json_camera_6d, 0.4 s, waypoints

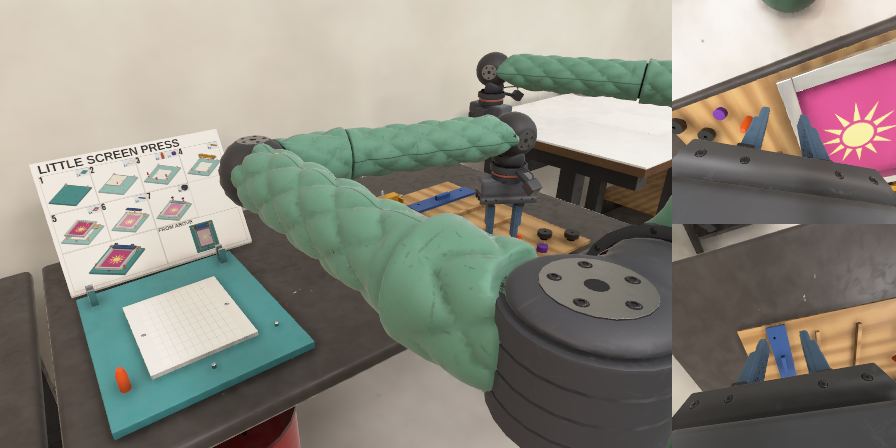R 423 -217 1357, 5 89 45, 53 35 -77, 44. L 349 15 1022, 5 90 44, -100 4 3, 40. Base. Camera 1322, -5 -89 -45
{"right": {"position": [0.423, -0.217, 1.357], "rotation": [0.845, -0.276, 0.458, 0.533, 0.354, -0.769], "gripper": 0.044}, "left": {"position": [0.349, 0.015, 1.022], "rotation": [-0.010, 0.444, -0.896, -0.999, 0.039, 0.031], "gripper": 0.040}, "base": [0.000, 0.000, 0.000]}

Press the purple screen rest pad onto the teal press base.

{"right": {"position": [0.423, -0.217, 1.357], "rotation": [0.845, -0.277, 0.458, 0.533, 0.355, -0.768], "gripper": 0.043}, "left": {"position": [0.458, -0.005, 1.071], "rotation": [0.042, 0.448, -0.893, -0.998, 0.066, -0.014], "gripper": 0.040}, "base": [0.000, 0.000, 0.000]}
